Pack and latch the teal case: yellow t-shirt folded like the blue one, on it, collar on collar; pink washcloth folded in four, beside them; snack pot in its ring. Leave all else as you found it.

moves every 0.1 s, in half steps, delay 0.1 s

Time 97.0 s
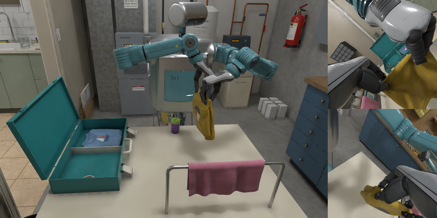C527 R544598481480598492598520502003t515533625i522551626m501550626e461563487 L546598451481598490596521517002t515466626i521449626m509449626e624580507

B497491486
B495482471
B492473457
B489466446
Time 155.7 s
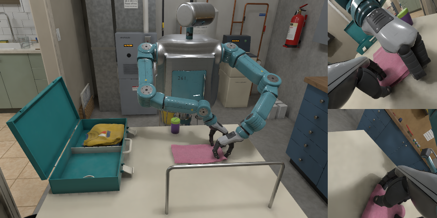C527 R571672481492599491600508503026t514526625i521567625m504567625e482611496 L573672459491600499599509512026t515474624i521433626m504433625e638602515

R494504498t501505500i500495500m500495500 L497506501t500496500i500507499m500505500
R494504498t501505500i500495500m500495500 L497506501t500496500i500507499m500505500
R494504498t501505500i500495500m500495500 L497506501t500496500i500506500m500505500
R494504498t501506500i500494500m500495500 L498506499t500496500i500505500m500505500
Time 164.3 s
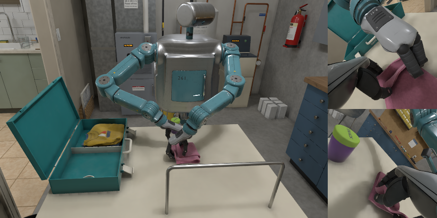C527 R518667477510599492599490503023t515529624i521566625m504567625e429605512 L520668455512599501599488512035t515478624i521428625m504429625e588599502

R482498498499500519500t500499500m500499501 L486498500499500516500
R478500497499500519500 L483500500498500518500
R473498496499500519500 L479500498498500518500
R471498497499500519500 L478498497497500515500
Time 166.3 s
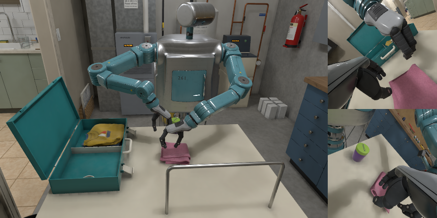C527 R498650480484598491599517503034t515523624i521571625m504571626e420591515 L511654454483598498598517512035t515478624i521428625m504429625e596601502

L500500500
R497496501 L503500502t500504500i500496500m500496500
R486490503500506500500 L513500506
R477482506499510497500 L519500511
R471478507498512496500 L524500514499500502500
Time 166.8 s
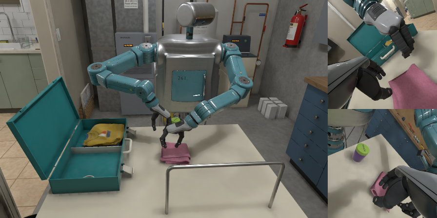C527 R497649481483598491599517501034t515523624i521571625m504571626e419590516 L512654455483598498598517512040t515481624i521426625m504426625e597601502

R469476506499514497500 L528502516
R467474506501516496500 L530504516
R463474508501518496500 L530504516
R460474509499518494500 L529504518501500503500
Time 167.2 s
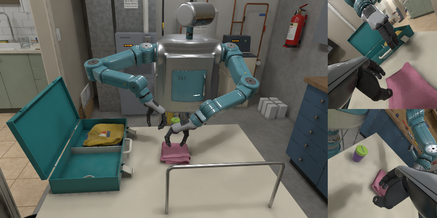C527 R491644482485599492599514491034t515523624i521571625m504571626e414587523 L518654458482598497598518512042t515482624i521425625m504425625e606602503

R460474509499518494500 L529506518
R459476511501520496500 L529506515
R459476511499520494500 L527508514e532500507
R459480511499520494500 L526508515501500503500e532500507
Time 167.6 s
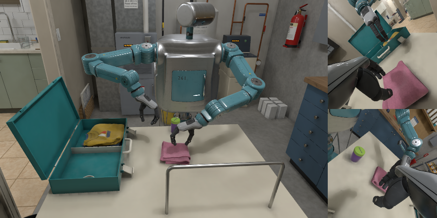C527 R481638484489599494596509475034t515523624i521571625m504571626e406581536 L524656462481598497597520512042t515482624i521425625m504425625e615603505

R459484511501522496500 L524510514
R459486511501524496500 L521512512
R460486512502524494500 L517516511
R462488510502524494500 L513518509
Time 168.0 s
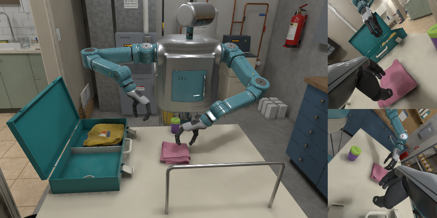C527 R473635486491599495592506461034t515523624i521571625m504571626e403577545 L529658464479598497597521512042t515482624i521425625m504425625e620604507

R462490510501524496500 L513520506
R464490510502522497500 L511520505
R464492510503522495500 L507520505
R466492508501522496500 L503522502
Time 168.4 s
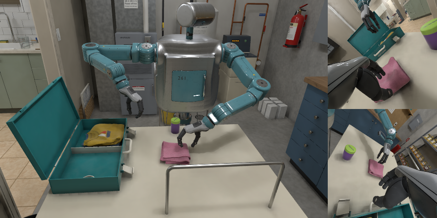C527 R465632489494600497584503446034t515523624i521571625m504571626e402572556 L532662466479598497597521512042t515482624i521425625m504425625e622606509

R469494510501522496500 L502524501
R472494510502520497500 L500522500
R474496509502518497500 L500522500
R476498507501518496500e503496531 L500522500
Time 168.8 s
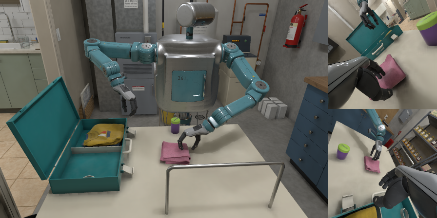C527 R458630491498600499573501432034t515523624i521571625m504571626e402568566 L532667466479598497597521512042t515482624i521425625m504425625e621610510

R480500508501516496500 L500518500
R482498505501514498500 L500516500
R488500504501510498500 L500512500
R493500503
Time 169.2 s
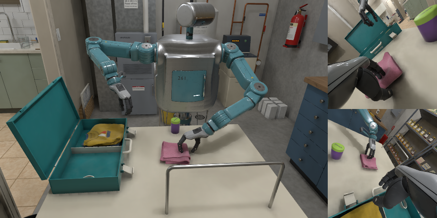C527 R454630492500600500566500425034t515523624i521571625m504571626e402567570 L532670466479598497597521512042t515482624i521425625m504425625e620611511

L500504500
hold
Lm500499501
hold
Lt500497501i500502501m500501501
L498504499499500502500t500495500i500504500m500505500
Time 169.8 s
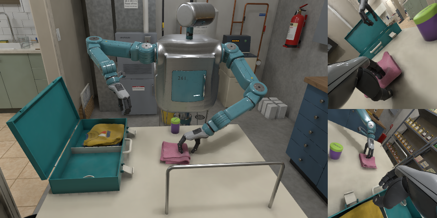C527 R453630493500600500564500423034t515523624i521571625m504571626e402567571 L532671466479598497597521512042t515482624i521425625m504425625e620612511

L496504499499500504500t500495500i500505500m500505500
L496504499501500506500t500495500i500506500m500506500
L497504501501500506500t500496500i500505500m500505500
L497504501499500504500t500496500i500505500m500505500
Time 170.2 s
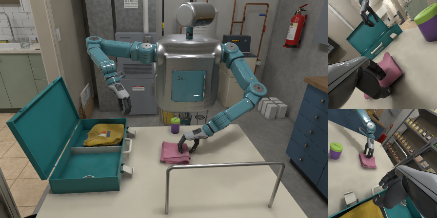C527 R453630493500600500564500423034t515523624i521571625m504571626e402567571 L531671466475597497596525512030t515476624i521431626m504431626e620613512

L497504501499500504500t500496500i500506500m500506500
L497504501498500506500t500496500i500506500m500506500
L497504501498500506500t500496500i500506500m500506500
L497504501499500504500t500495500i500507500m500506500
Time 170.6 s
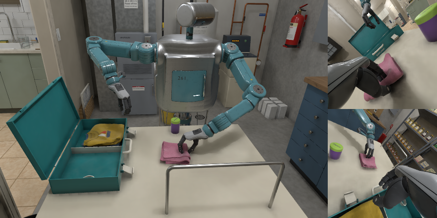C527 R453630493500600500564500423034t515523624i521571625m504571626e402567571 L530671466472596496595529512022t515472624i521435626m504436626e620615513

L497504501501500506500i500507499m500506499
L497504501501500506500t500495500i500508499m500507499
L497504501499500504500t500495500i500508499m500507499
L496504499499500504500t500494500
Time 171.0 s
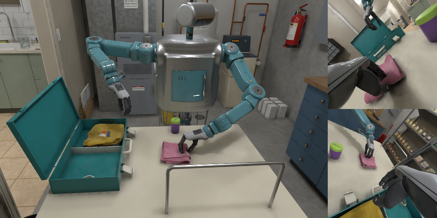C527 R453630493500600500564500423034t515523624i521571625m504571626e402567571 L529670466467594496594533512013t515469625i521441626m504441626e619617514

L494506501499500504500t500493499i500507499m500507499
L494506501499502504500t501498499i500508499m500507499
L496506502501500506500i500507499m500504499
Lt502488497i499507497m501504498
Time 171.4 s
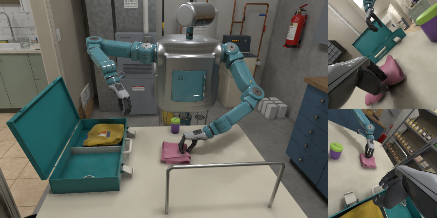C527 R453630493500600500564500423034t515523624i521571625m504571626e402567571 L528670466464593495592536511009t514470625i522446627m503446626e619618515

L499506502t503479494i499510495m501505497
L499506502500502500500t504472491i498513493m501507496
hold
hold
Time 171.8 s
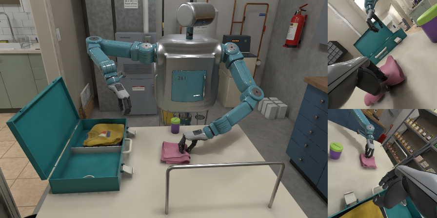C527 R453630493500600500564500423034t515523624i521571625m504571626e402567571 L528670466462593495592538511006t513467625i520447626m504446625e619619515

hold
L499496502i501515494
L497484501500500500500
L497476501501500503500
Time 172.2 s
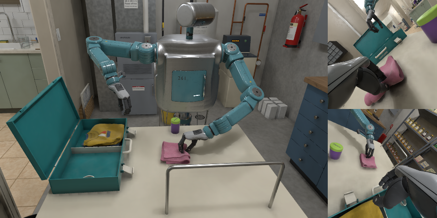C527 R453630493500600500564500423034t515523624i521571625m504571626e402567571 L527669466462593495592538511005t513466625i521446626m504445626e619618515

L496470499
L494466501501500503500e510482492
L494464501499500504500e511480491
L496462499499500504500
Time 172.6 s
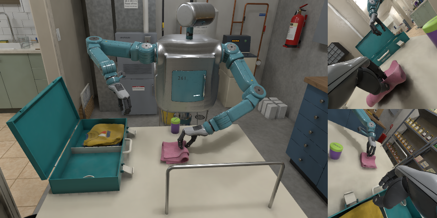C527 R453630493500600500564500423034t515523624i521571625m504571626e402567571 L526663466461592495591540511005t514466625i522446626m504445626e620616514

L494460498499500504500
L488456499499500504500
L488456499499500504500
L488456499498500506500
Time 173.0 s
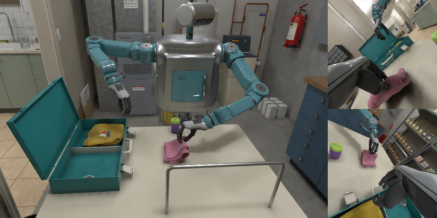C527 R453630493500600500564500423034t515523624i521571625m504571626e402567571 L524653466457590495590543511005t514466625i522446626m504445626e622612512

L491456499500500507500
L493456500501500506500
L496454499499500504500
L498454499499500504500
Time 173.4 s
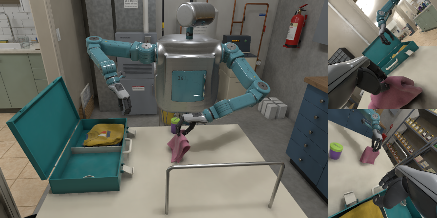C527 R453630493500600500564500423034t515523624i521571625m504571626e402567571 L523643465454589494588546511005t514466625i522446626m504445626e623609511

L500456500e510476492
L499456502501502503500e508474491
L499458502
L500460500499500502500
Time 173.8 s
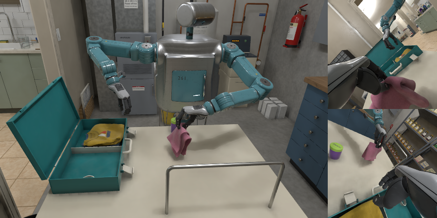C527 R453630493500600500564500423034t515523624i521571625m504571626e402567571 L522635466452588495587548510005t514466625i522446626m504445626e625605509

L501462498498500503500
L500466500
L500468500501500503500
L500472500
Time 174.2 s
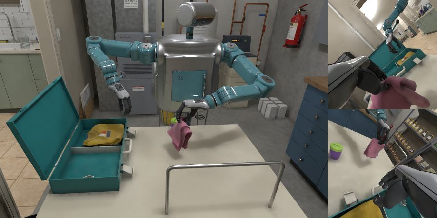C527 R453630493500600500564500423034t515523624i521571625m504571626e402567571 L522626465451587494586550510005t514465625i522446626m504445626e626601508

L502476501
L500486500
hold
hold
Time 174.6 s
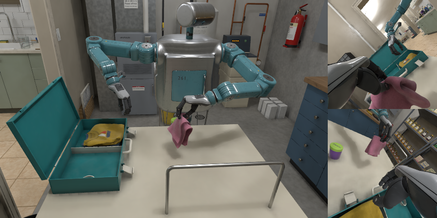C527 R453630493500600500564500423034t515523624i521571625m504571626e402567571 L522623465450587494586550510005t514465625i522446626m504445626e626600508

hold
hold
hold
hold
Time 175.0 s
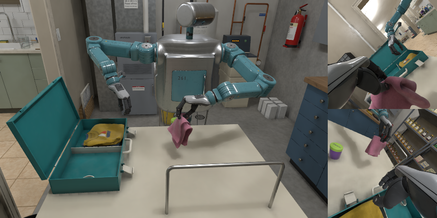C527 R453630493500600500564500423034t515523624i521571625m504571626e402567571 L522623465450587494586550510005t514465625i522446626m504445626e626600508

R500498500 L500498500
R500486500e501470496 L501484503e489516512
R500468500e502438494 L501466503e477522523
R499456502e502426494 L502454501e470512526
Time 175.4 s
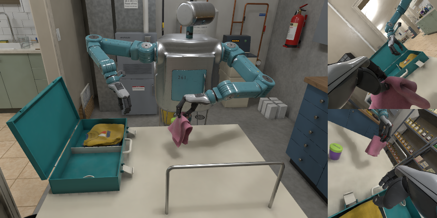C527 R453628493500600500564500423034t515523624i521571625m504571626e402564571 L522620466450587494586550510005t514465625i522446626m504445626e626601508

R502450501e502430497 L500450500e468500522
R501450498e502436497 L498452499e470492519
R499458497e501444496 L499462497e470490519
R498474499e500450490 L501476498e473492522
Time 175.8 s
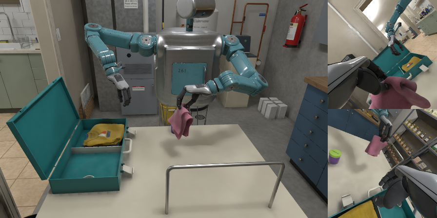C527 R454617493500600500564500423034t515523624i521571625m504571626e403549570 L522610466450587494586550510005t514465625i522446626m504445626e619601513

R500492500e501468491 Le479502517
hold
hold
hold
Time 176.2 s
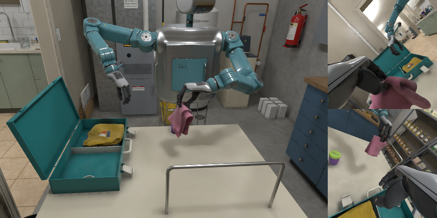C527 R453616493500600500564500423034t515523624i521571625m504571626e403542568 L522608466450587494586550510005t514465625i522446626m504445626e615601516

hold
hold
B500496495
B501489483
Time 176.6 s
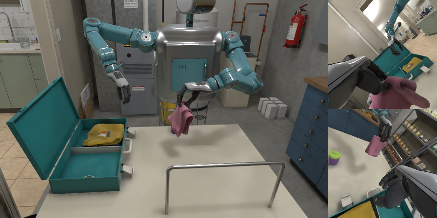C527 R453615493500600500564500423034t515523624i521571625m504571626e403542568 L522608466450587494586550510005t514465625i522446626m504445626e615601516

B501479468
B501470455
B502462444
B502457436
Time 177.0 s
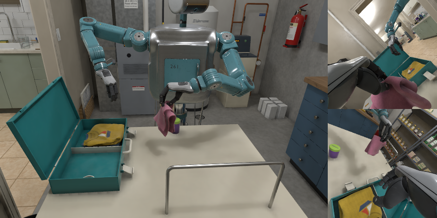C527 R434615501500600500555500417034t515523624i521571625m504571626e394542579 L499608466450587500587550501005t514465625i522446626m504445626e600601508

B501454431
B501454430
B501455432
B501459438
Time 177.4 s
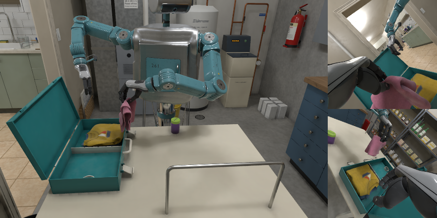C527 R398615523501600500536500407034t515523624i521571625m504571626e376542607 L455608475451587510585550482005t515465625i522446626m504445626e563601495

B501465447
B501473458
B501482471
B501491486
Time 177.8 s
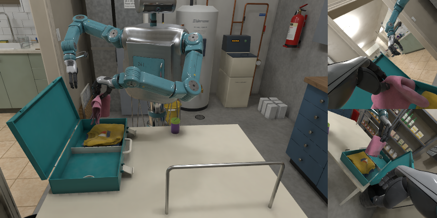C527 R375616545501600500521499402034t515523624i521571625m504571626e366542635 L423608488454587518581550469005t515465625i522446626m504445626e529601490

hold
hold
hold
hold
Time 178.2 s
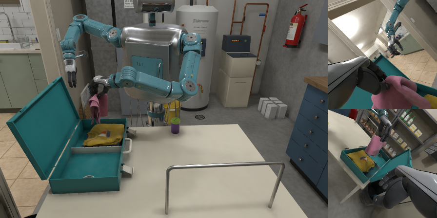C527 R375615545500600500521500402034t515523624i521571625m504571626e365542635 L423608488453587518581550469005t515465625i522446626m504445626e528601490

hold
hold
hold
hold
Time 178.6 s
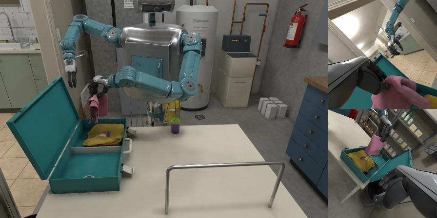C527 R374615545500600500521500402034t515523624i521571625m504571626e365542635 L423608489453587518581550469005t515465625i522446626m504445626e528601490

hold
hold
hold
hold
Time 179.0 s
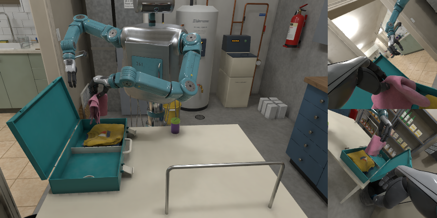C527 R374615545500600500521500402034t515523624i521571625m504571626e365542635 L423608489453587518581550469005t515465625i522446626m504445626e528601490

hold
hold
hold
hold
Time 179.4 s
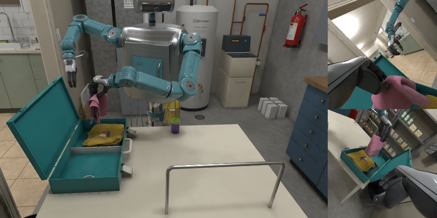C527 R374615545500600500521500402034t515523624i521571625m504571626e365542635 L423608489453587518581550469005t515465625i522446626m504445626e528601490

hold
hold
hold
hold
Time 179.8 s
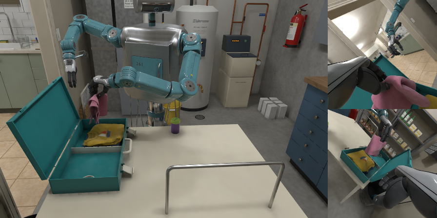C527 R374615545500600500521500402034t515523624i521571625m504571626e365542635 L423608489453587518581550469005t515465625i522446626m504445626e528601490

hold
hold
hold
hold
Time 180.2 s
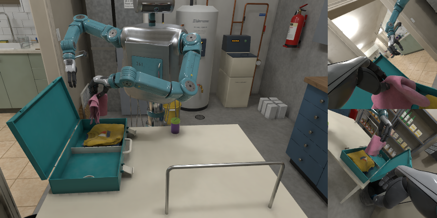C527 R374615545500600500521500402034t515523624i521571625m504571626e365542635 L423608489453587518581550469005t515465625i522446626m504445626e528601490

hold
hold
hold
hold
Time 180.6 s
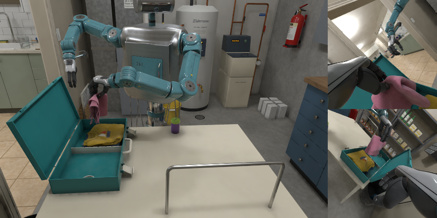C527 R374615545500600500521500402034t515523624i521571625m504571626e365542635 L423608489453587518581550469005t515465625i522446626m504445626e528601490

hold
L499500487500496500500
L495500475500492500500
L494502467501490503500
L493504464501490503500
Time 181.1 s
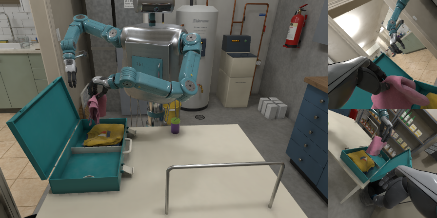C527 R374615545500600500521500402034t515523624i521571625m504571626e365542635 L422608485453586516582550472005t515465625i522446626m504445626e527601490

L492506458499488502500
L492506456499486502500
L490510454501484503500
L491512453501484503500
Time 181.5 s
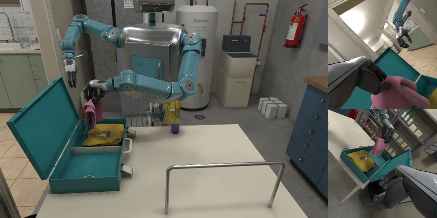C527 R374615545500600500521500402034t515523624i521571625m504571626e365542635 L420609476450586512583551479005t515465625i522446626m504445626e526600489

L491514453502484501500
L489514452499482502500
L488516450499484502500
L489518449501484503500
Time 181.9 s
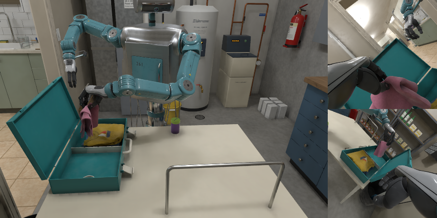C527 R374615545500600500521500402034t515523624i521571625m504571626e365542635 L418612465448585506584553490005t514465625i522446626m504445626e525600490

L488522446501486503500
L487526445499486502500
L487530448499488502500
L489534452498488503500
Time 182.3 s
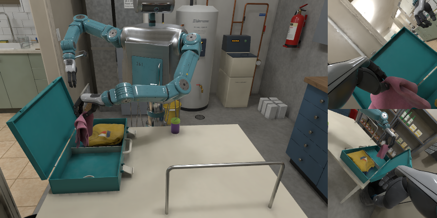C527 R374615545500600500521500402034t515523624i521571625m504571626e365542635 L415618452446584501584554499005t514465625i522446626m504445626e518598491

L490538462499488504500m500509496
L490538469501488503500
L492538480499490502500
L493536488
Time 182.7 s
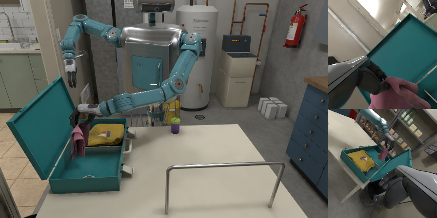C527 R374615545500600500521500402034t515523624i521571625m504571626e365542635 L413625445444583497583556505005t513465625i522446626m504445626e514598492

L495538494500496500500
L495536494
L495536497
L496530499e486488500
